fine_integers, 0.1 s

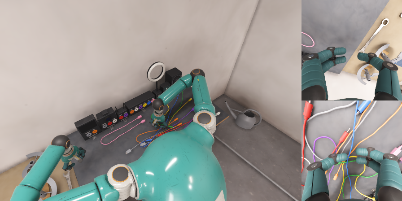R 348 -147 53, 0 0 -100, 86 50 0, 17, tips 0 -18 129, 12 16 130, -12 16 130. L 378 396 146, 11 6 -99, -42 91 1, 24, tips 0 21 130, 12 -20 131, -12 -20 131. Base. Camera -185 217 994, 60 -35 -72, -56 -83 -6
34771,-14733,5336,-15632,-27227,29,1706,0,-1774,12926,1152,1640,13040,-1151,1645,13007,37806,39565,14587,-6419,29553,511,2395,0,2121,12977,1151,-1984,13071,-1151,-1984,13070,0,0,0

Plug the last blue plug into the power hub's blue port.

34361,-14774,2236,-18056,-25682,26,1803,0,-1827,12903,1152,1656,13017,-1152,1709,13029,37824,39568,14635,-6421,29546,510,2461,0,2116,12986,1151,-2010,13083,-1151,-2010,13083,-7,1,-3
